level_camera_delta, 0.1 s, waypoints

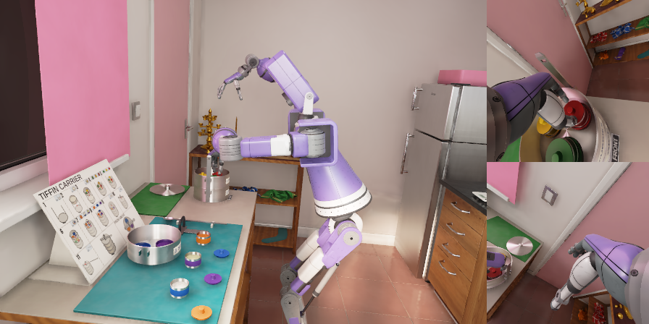R -63 143 1968, 0 100 0, -99 0 10, 96, tips 15 -12 123, 21 106 124, 4 106 125, -13 107 122. L -105 501 1762, 3 100 0, 57 -1 -82, 20, tips 15 -25 125, 14 -75 125, 6 -43 73, -10 -40 65. Base. Camera 623, 1 24 97, 100 -6 0

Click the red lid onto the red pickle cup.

R500500499500500500500 L499500501500500501483t501488497i502513499m500500498r500500498 B500500500
